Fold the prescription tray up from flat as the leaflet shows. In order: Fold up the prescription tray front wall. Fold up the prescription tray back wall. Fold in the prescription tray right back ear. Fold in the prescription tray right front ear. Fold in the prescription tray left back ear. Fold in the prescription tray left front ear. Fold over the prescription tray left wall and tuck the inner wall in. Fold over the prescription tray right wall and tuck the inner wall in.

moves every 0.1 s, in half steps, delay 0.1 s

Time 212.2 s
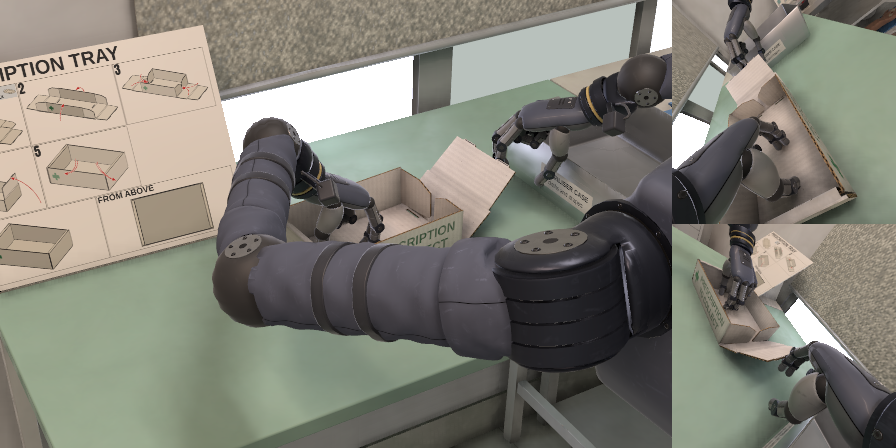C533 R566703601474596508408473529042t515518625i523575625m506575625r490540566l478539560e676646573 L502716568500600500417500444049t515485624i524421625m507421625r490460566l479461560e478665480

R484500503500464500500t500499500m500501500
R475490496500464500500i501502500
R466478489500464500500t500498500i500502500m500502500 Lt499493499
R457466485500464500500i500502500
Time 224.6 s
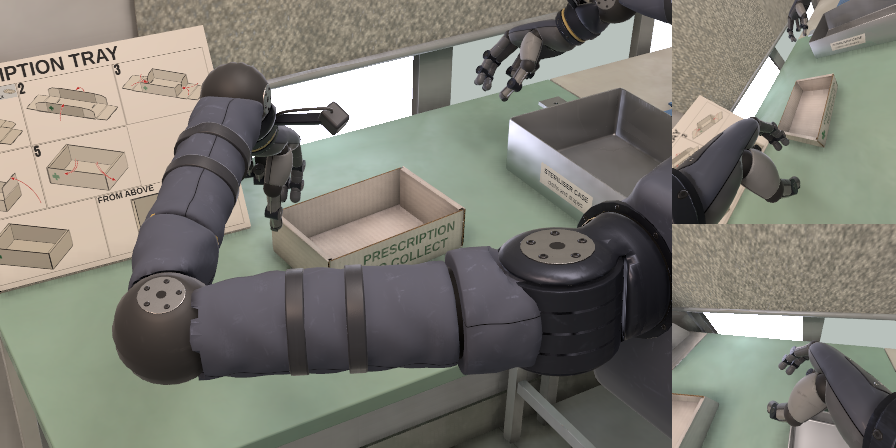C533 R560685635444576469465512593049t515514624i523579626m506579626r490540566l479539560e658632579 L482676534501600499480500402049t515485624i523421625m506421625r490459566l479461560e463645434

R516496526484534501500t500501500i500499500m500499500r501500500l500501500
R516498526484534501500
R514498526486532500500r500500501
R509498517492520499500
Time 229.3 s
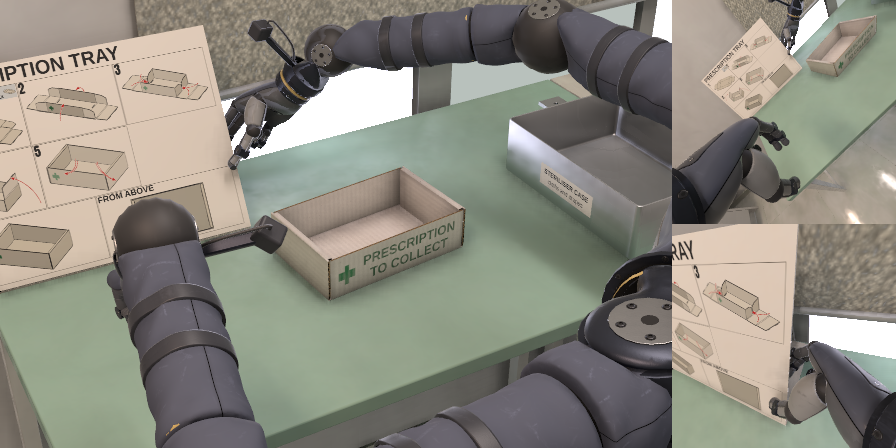C533 R458697602453572449450526583039t515519624i523574626m506574625r490540566l478540560e567641578 L458676468501600500528500404049t515485624i523421625m506421625r490459566l479461560e488645372

Rt500505500
Rt500505500i500494500m500495500
Rt500504500i500494500m500495500
Rt500504500i500494500m500495500
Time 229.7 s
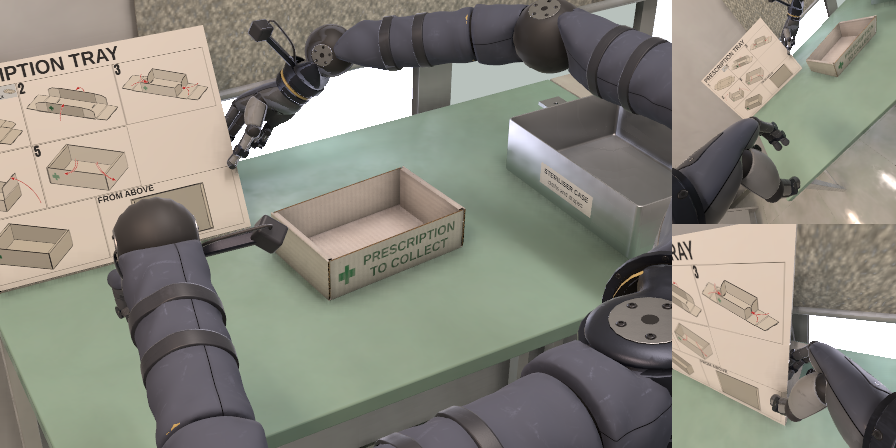C533 R458697602453572449450526583029t515524624i523568626m506568626r490540566l478540560e567641578 L458676468501600500528500404049t515485624i523421625m506421625r490459566l479461560e488645372

Rt500504500i500494500m500495500
Rt500504500i500494500m500495500
Rt500504500i500494500m500495500
Rt500504500i500494500m500494500
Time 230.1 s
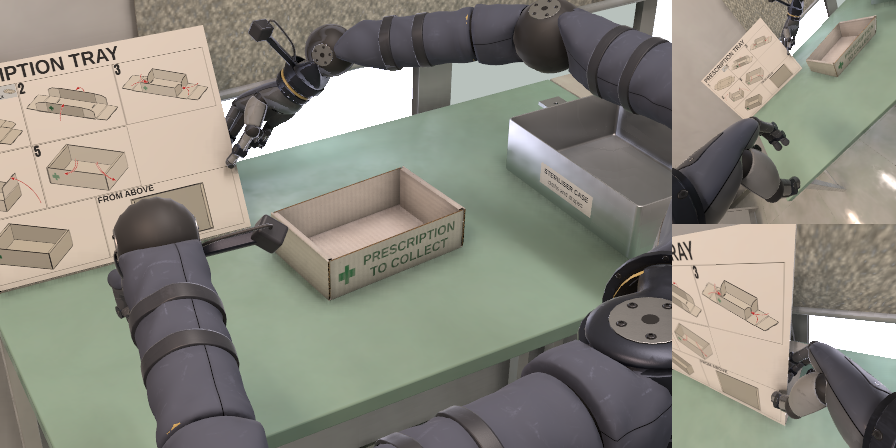C533 R458696602453572449450526583017t515529624i523560626m506562626r490540566l478540560e567641578 L458676468501600500528500404049t515485624i523421625m506421625r490459566l479461560e488645371

Rt500504500i500494500m501494500
Rt500505500i500494500m501494500
Rt500505500i500495499m500494499
Rt500505500i500497499m500495499
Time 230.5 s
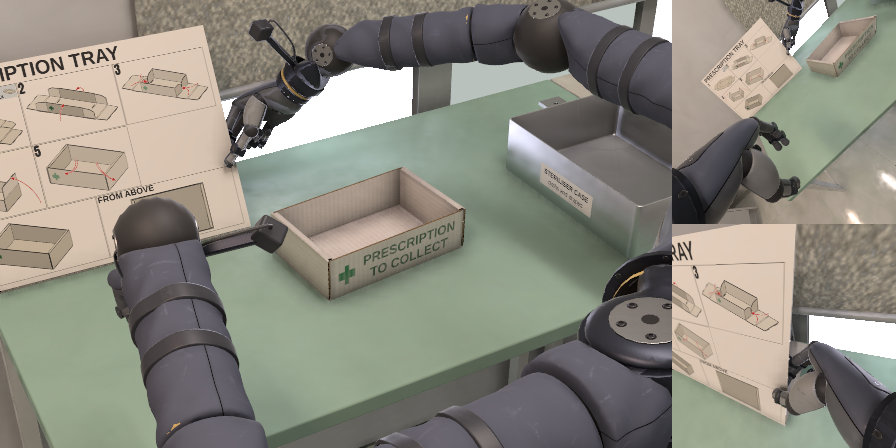C533 R458696602453572449450526583005t515534624i524554626m507555626r490540566l478540560e567641578 L458676468501600500528500404049t515485624i523421625m506421625r490459566l479461560e488645371

Rt500501499i500497499m500499499
Rt500505498i499495499m500499499r500500499l501500499
Rt501510496i498493497m499497498r500500497l501500497
Rt501513496i498492497m499495498
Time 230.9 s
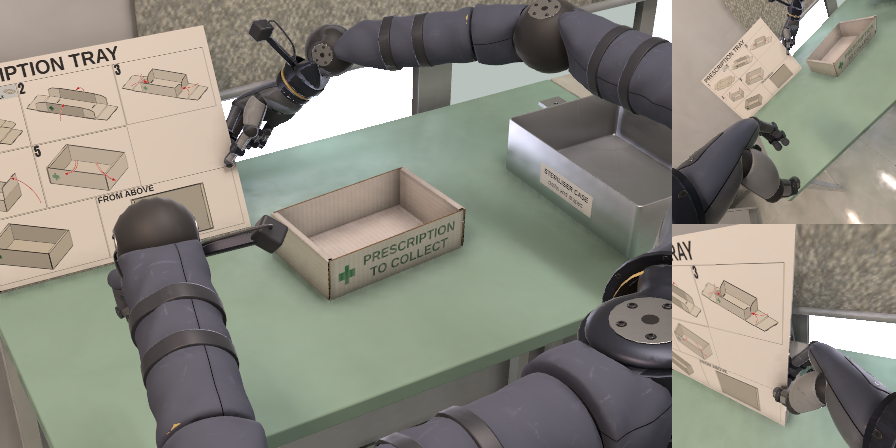C533 R458697602453572449450526583001t515535624i524553626m506552624r490540566l479540559e567641578 L458676468501600500528500404049t515485624i523421625m506421625r490459566l479461560e488645372

Rr500500497
R500498500i498492497r500500497l500500498
Rr500500497l500500498
Ri497491497r500500497l500500498
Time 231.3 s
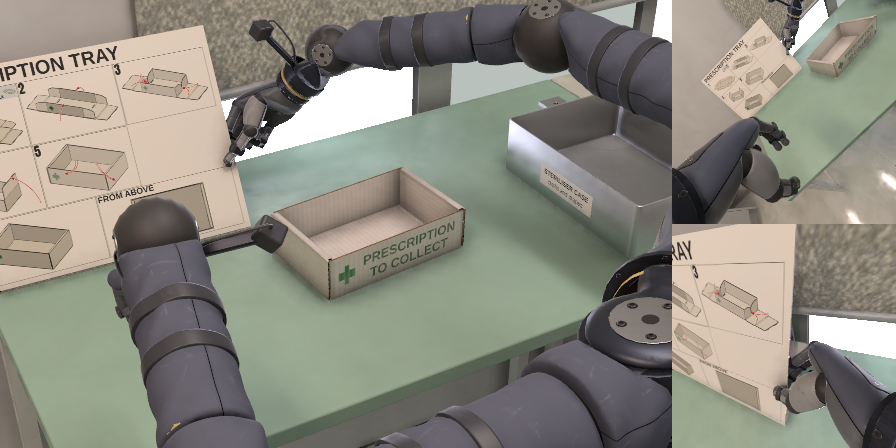C533 R458697602453572449450526583000t515537624i524553626m506549624r490540562l479540556e567641578 L458676468501600500528500404049t515485624i523421625m506421625r490459566l479461560e488645371

Rr500500497l501501498
hold
Rr500501497l500501498
R500498500
hold
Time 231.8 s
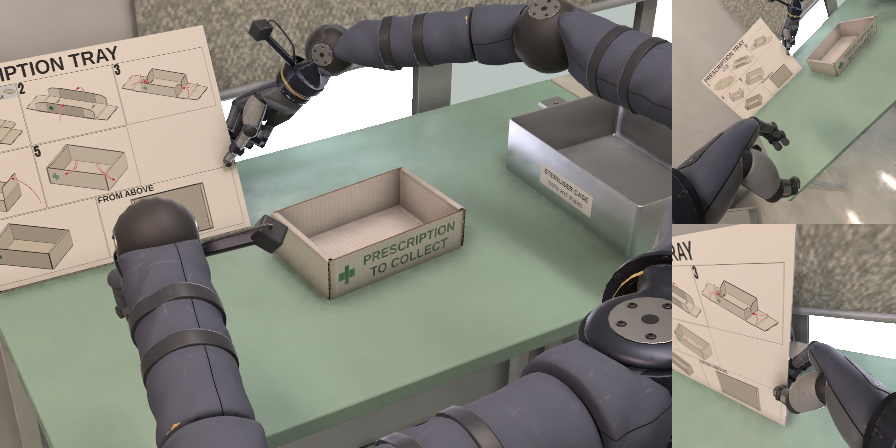C533 R458696602453572449450526583000t515537624i524552626m506549624r490540559l479541553e567641578 L458676468501600500528500404049t515485624i523421625m506421625r490459566l479461560e488645372

Rr499501499l500501498
hold
hold
R509498503r500502499
R517498505
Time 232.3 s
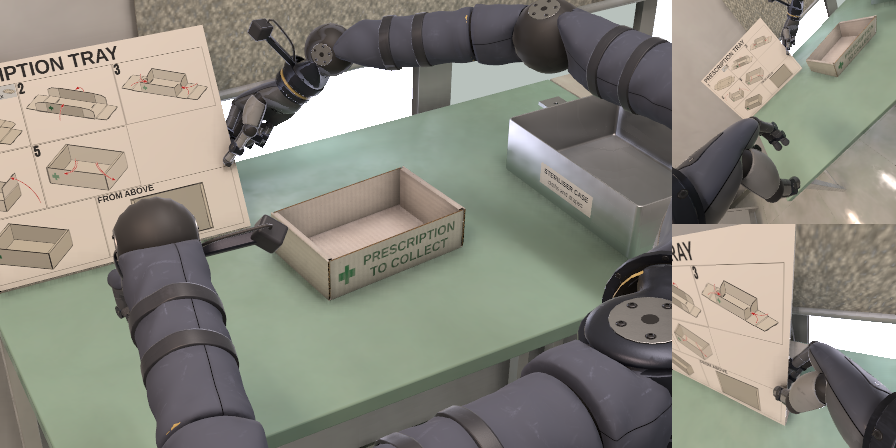C533 R458696602453572449450526583000t515537624i524552626m506549624r490541557l478542551e567641578 L458676468501600500528500404049t515485624i523421625m506421625r490459566l479461560e488645372

R522498509e518488513
R520498509e516488510
R520498511
R520498509
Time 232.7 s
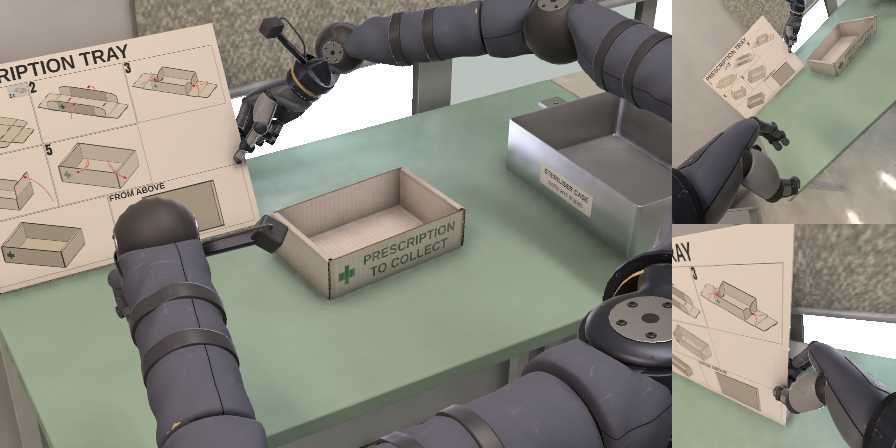C533 R461696604453572449450526583000t515537624i524552626m506549624r490543556l478542551e571639581 L458676468501600500528500404049t515485624i523421625m506421625r490459566l479461560e488645371

R522498509
R522498509
R520498509
R517498507t500508498i499494498
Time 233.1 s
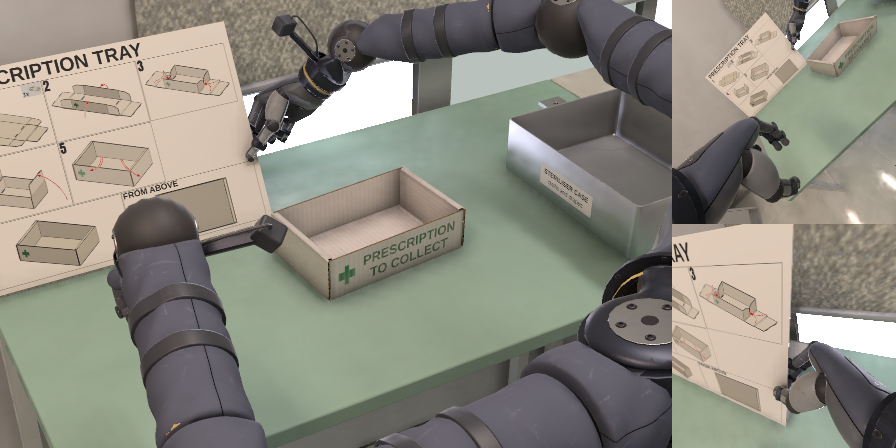C533 R466696606453572449450526583000t515537624i524552626m506549624r490543556l478542551e575638583 L458676468501600500528500404049t515485624i523421625m506421625r490459566l479461560e488645372

R511498504t500503499i500498499m500499499
Rt500499500i500501500m500501500
Rt500498500i500502500m500502500
Rt500497500i500503500m500503500
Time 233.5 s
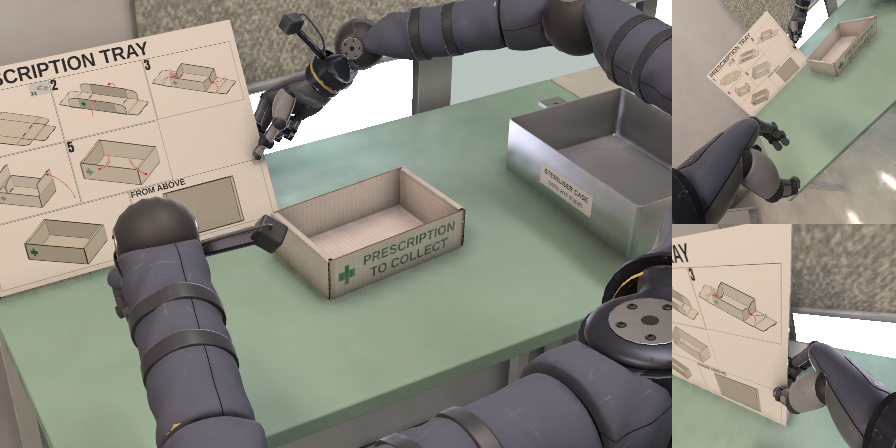C533 R468696607453572449450526583002t515535624i524554626m506550624r490543556l478542551e577637584 L458676468501600500528500404049t515485624i523421625m506421625r490459566l479461560e488645372

Rt500496500i500504500m500504500
Rt500488500i499515499m500515501r500498504l500498504
Rt500486500i499516499m500519501r500499504l500499503
Rt500491500i500514499r500498507l501498506
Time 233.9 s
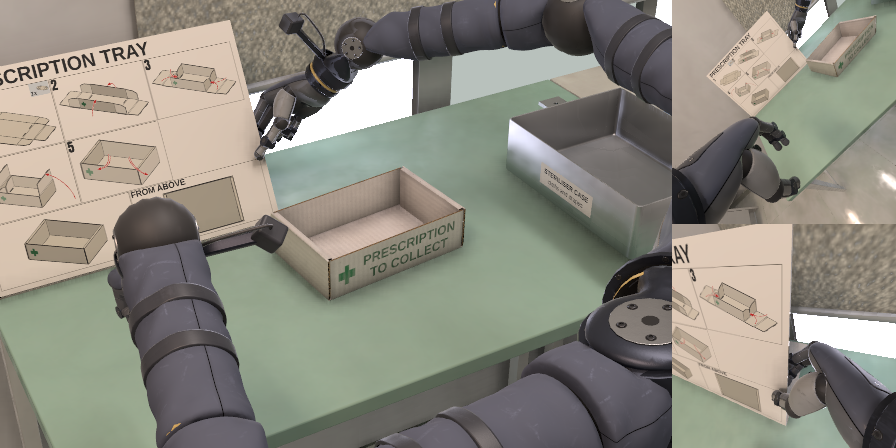C533 R468696607453572449450526583019t515527624i524563626m506560624r490542558l478541553e577637584 L458676468501600500528500404049t515485624i523421625m506421625r490459566l479461560e488645372

Rl500499503
Ri500502500r500500503l500500503
Rm500501500r500500502l500500502
Rr500500502
hold
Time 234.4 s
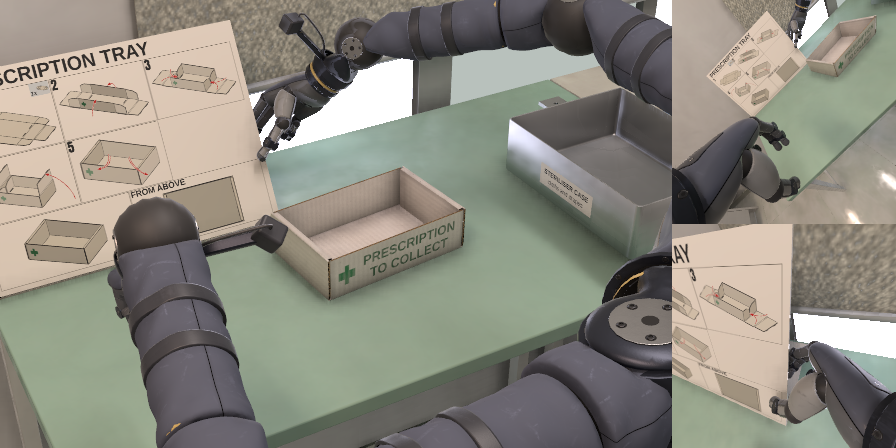C533 R468696607453572449450526583036t515521624i523573625m506572625r490541564l478540558e577637584 L458676468501600500528500404049t515485624i523421625m506421625r490459566l479461560e488645372

Rr500500502l501500501
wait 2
R520496511m500501500l500500501
R538490522t500499500i500501500
R547488527
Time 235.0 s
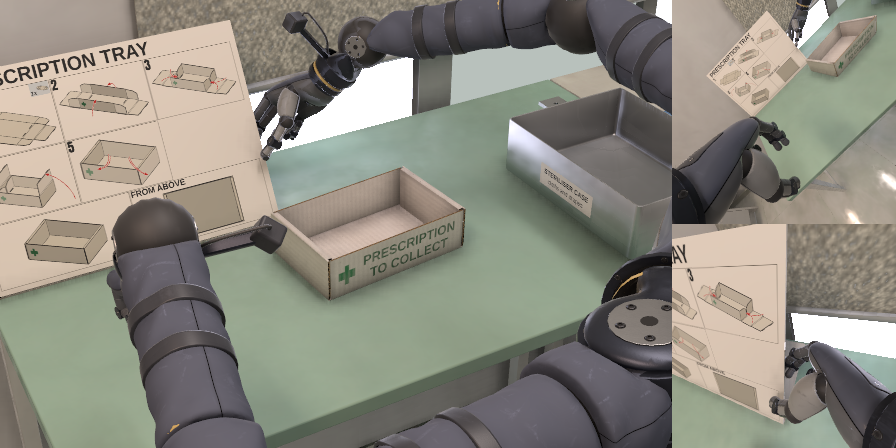C533 R471696608453572449450526583036t515521624i523573625m506573625r490541566l479539559e579637585 L458676468501600500528500404049t515485624i523421625m506421625r490459566l479461560e488645372

R546488523m500501500
R548480508t500499500
R551470489i500501500e558466517
R558460468e567450513
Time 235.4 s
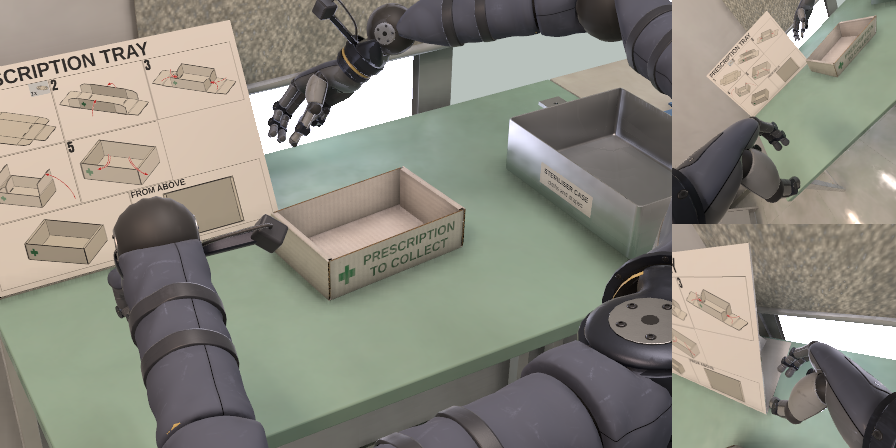C533 R480693612453572449450526583038t515520624i523573625m506574625r490541566l479540560e589635589 L458676468501600500528500404049t515485624i523421625m506421625r490459566l479461560e488645372

R563452453t500499500m500501500e577456511
R564450445e585476510
R564448445e582486507
R564448445e577484501
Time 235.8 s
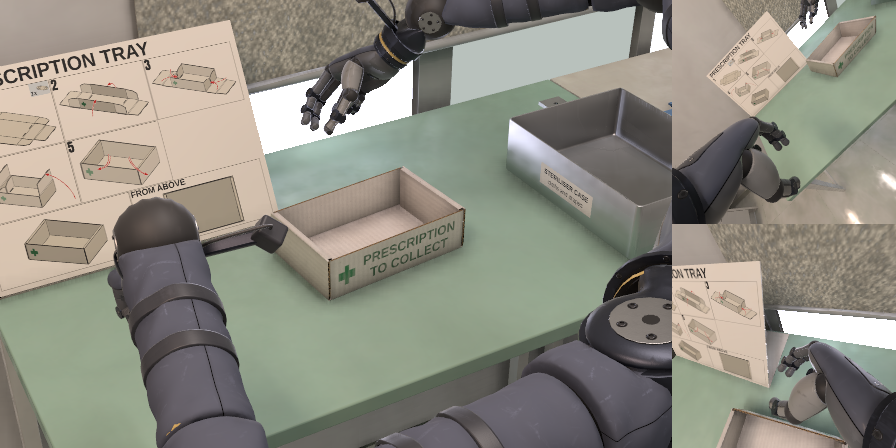C533 R494682602452572449450526583040t515519624i523574625m506575625r490541566l479540560e605626592 L458676468501600500528500404049t515485624i523421625m506421625r490459566l479461560e488645372

R563448443t500499500i500501500e577494499
R563448443
R558452448
R537470467
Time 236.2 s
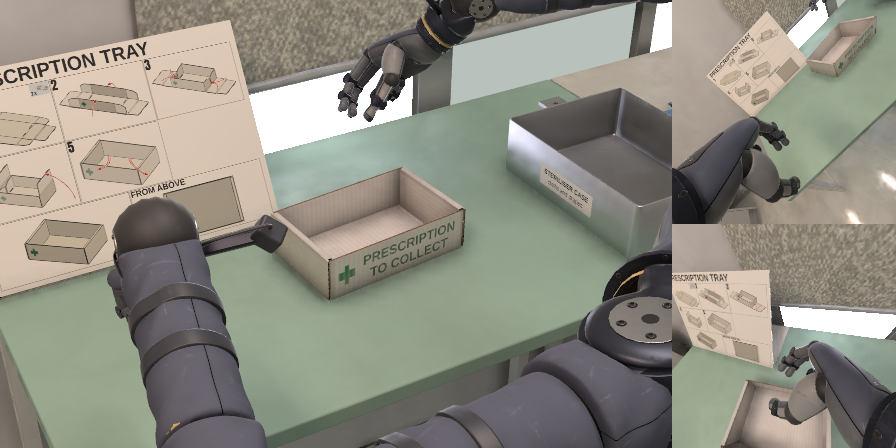C533 R508671590452572450450525583041t515519624i523575625m506575625r490541566l479540560e622625592 L458676468501600500528500404049t515485624i523421625m506421625r490459566l479461560e488645372

hold
hold
hold
hold
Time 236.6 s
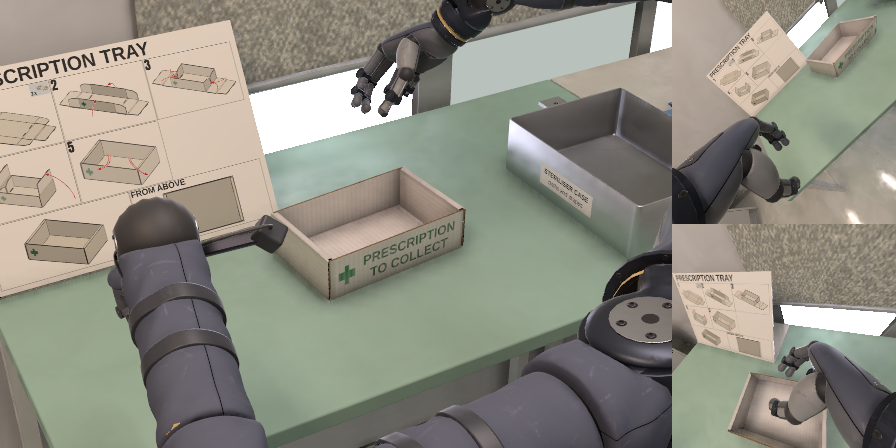C533 R511668587453572449450526583041t515518624i523575625m506575625r490541566l479540560e627625591 L458676468501600500528500404049t515485624i523421625m506421625r490459566l479461560e488645371

R502498500
hold
R502500502
hold
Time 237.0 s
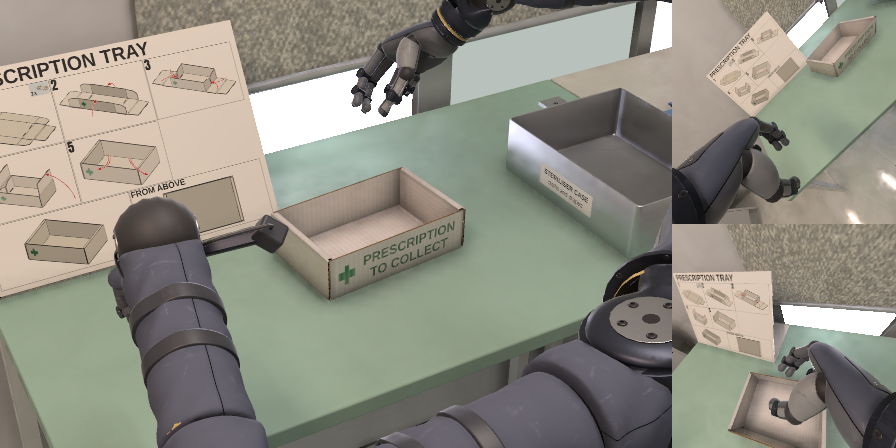C533 R511668587453572449450526583041t515518624i523575625m506575625r490541566l479540560e627625591 L458676468501600500528500404049t515485624i523421625m506421625r490459566l479461560e488645371

hold
hold
hold
hold
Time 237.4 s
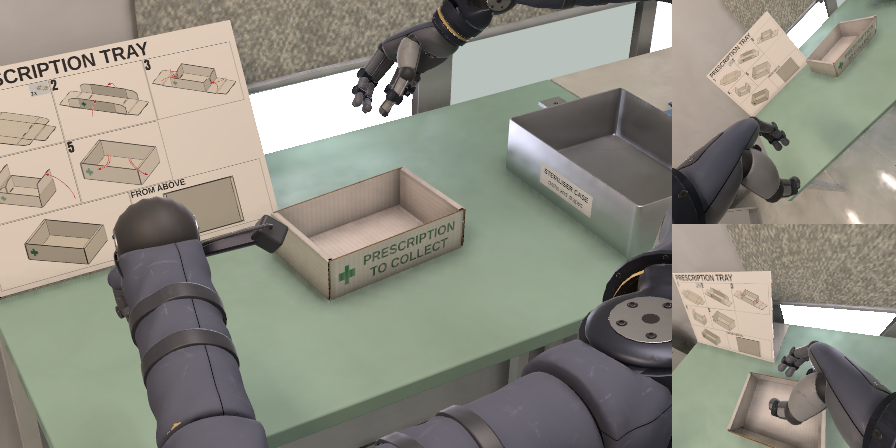C533 R511668587453572449450526583041t515518624i523575625m506575625r490541566l479540560e628625591 L458676468501600500528500404049t515485624i523421625m506421625r490459566l479461560e488645371

hold
hold
hold
hold
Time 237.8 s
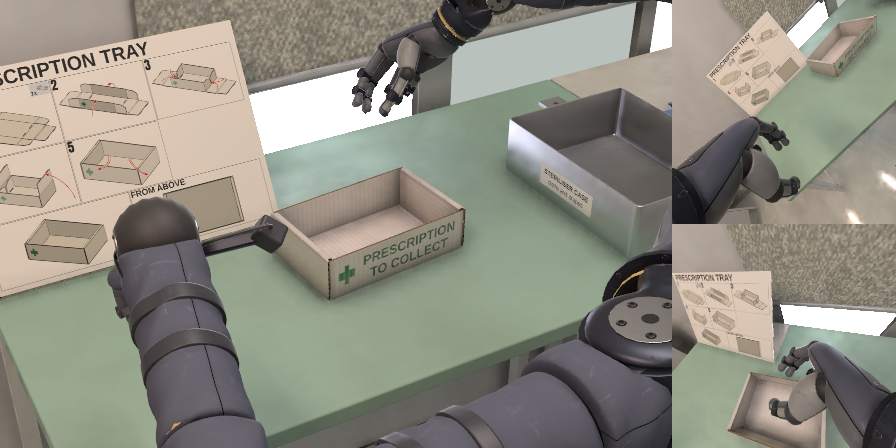C533 R511668587453572449450526583041t515518624i523575625m506575625r490541566l479540560e628625591 L458676468501600500528500404049t515485624i523421625m506421625r490459566l479461560e488645371

done
